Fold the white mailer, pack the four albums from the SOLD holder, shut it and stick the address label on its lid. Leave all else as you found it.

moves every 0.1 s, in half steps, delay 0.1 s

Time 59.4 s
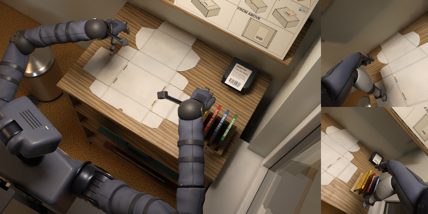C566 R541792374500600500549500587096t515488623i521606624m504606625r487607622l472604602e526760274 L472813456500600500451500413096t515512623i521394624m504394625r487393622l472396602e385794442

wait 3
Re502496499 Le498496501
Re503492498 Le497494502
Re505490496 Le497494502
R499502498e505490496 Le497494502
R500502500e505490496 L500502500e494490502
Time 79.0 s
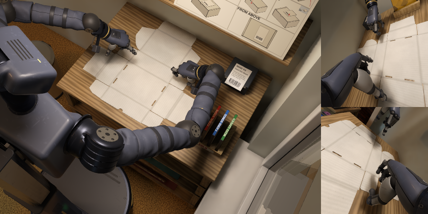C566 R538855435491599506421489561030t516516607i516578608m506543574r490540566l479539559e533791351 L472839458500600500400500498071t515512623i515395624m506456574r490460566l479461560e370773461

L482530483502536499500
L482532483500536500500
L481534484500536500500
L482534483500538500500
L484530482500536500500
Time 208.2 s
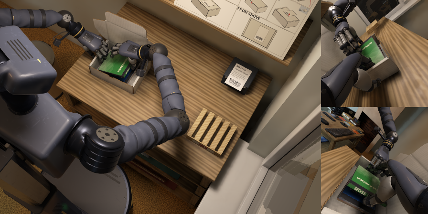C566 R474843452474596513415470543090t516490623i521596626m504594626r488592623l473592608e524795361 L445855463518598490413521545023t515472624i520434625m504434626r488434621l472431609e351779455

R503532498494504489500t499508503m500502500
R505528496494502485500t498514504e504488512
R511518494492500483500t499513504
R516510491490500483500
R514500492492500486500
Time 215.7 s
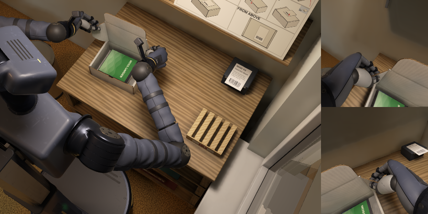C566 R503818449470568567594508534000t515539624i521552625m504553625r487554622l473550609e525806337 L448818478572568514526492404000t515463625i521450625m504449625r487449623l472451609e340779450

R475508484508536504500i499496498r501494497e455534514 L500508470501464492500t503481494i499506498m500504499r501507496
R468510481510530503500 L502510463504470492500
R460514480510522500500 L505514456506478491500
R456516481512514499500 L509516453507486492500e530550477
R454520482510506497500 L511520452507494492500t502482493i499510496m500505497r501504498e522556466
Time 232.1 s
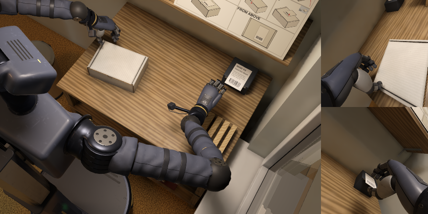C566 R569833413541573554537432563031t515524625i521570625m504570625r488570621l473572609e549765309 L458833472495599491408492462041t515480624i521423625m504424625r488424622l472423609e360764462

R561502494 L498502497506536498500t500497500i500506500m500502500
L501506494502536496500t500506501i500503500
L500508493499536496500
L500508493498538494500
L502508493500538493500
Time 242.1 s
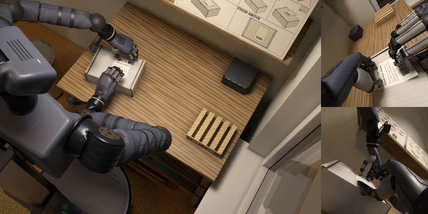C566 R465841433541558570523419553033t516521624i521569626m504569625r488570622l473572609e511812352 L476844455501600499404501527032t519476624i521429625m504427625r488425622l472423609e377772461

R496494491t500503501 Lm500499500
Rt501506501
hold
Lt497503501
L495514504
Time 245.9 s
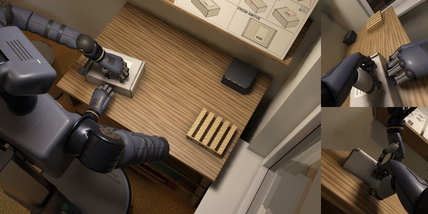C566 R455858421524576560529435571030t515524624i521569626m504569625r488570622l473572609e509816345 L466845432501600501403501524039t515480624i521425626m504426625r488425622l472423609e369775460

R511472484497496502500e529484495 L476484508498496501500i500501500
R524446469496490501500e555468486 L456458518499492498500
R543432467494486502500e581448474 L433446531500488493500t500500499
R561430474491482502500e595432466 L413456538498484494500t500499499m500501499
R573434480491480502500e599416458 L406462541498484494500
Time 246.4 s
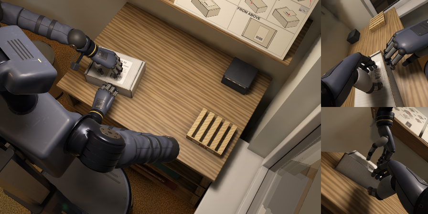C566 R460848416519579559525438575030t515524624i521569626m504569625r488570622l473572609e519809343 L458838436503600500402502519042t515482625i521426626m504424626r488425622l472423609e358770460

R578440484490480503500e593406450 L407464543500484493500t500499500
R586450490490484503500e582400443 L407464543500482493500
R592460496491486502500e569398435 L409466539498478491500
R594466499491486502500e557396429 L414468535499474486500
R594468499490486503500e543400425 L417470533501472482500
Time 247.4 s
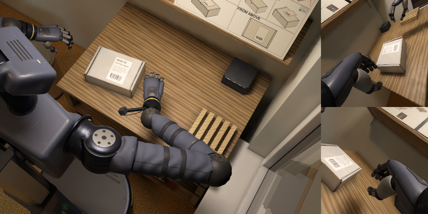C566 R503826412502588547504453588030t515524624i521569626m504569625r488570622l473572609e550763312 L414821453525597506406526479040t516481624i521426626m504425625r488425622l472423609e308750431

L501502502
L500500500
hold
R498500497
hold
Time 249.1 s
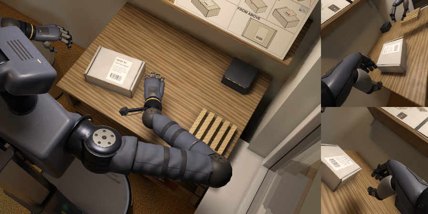C566 R503826412501588547503453588030t515524624i521569626m504569625r488570622l473572609e550763311 L414821454525597506406526478040t516481624i521426626m504425625r488425622l472423609e307750431

done
